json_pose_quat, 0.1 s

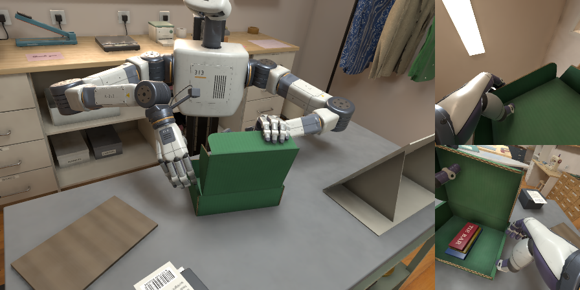R 577 -91 86, -5 38 -92, 100 10 -2, 64, tips 15 6 124, 21 86 126, 4 84 125, -13 88 122, -27 89 109. L 633 85 208, 99 -12 -6, -6 1 -100, 23, tips 16 -31 123, 21 -71 125, 5 -69 126, -13 -69 122, -27 -68 109. Base. Camera 1174 -130 562, -83 15 -54, 11 99 10
{"right": {"position": [0.577, -0.091, 0.086], "rotation": [0.152, -0.660, -0.725, -0.126], "gripper": 0.064, "thumb": [0.015, 0.006, 0.124], "index": [0.021, 0.086, 0.126], "middle": [0.004, 0.084, 0.125], "ring": [-0.013, 0.088, 0.122], "little": [-0.027, 0.089, 0.109]}, "left": {"position": [0.633, 0.085, 0.208], "rotation": [0.455, -0.482, 0.544, -0.514], "gripper": 0.023, "thumb": [0.016, -0.031, 0.123], "index": [0.021, -0.071, 0.125], "middle": [0.005, -0.069, 0.126], "ring": [-0.013, -0.069, 0.122], "little": [-0.027, -0.068, 0.109]}, "base": [0.000, 0.000, 0.000]}

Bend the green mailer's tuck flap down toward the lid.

{"right": {"position": [0.578, -0.087, 0.067], "rotation": [0.147, -0.662, -0.724, -0.124], "gripper": 0.049, "thumb": [0.015, 0.012, 0.124], "index": [0.021, 0.084, 0.126], "middle": [0.004, 0.085, 0.125], "little": [-0.027, 0.088, 0.109]}, "left": {"position": [0.634, 0.084, 0.204], "rotation": [0.454, -0.484, 0.546, -0.513], "gripper": 0.029, "thumb": [0.015, -0.028, 0.124], "index": [0.021, -0.074, 0.125], "middle": [0.005, -0.070, 0.125], "ring": [-0.012, -0.072, 0.121], "little": [-0.028, -0.074, 0.108]}}
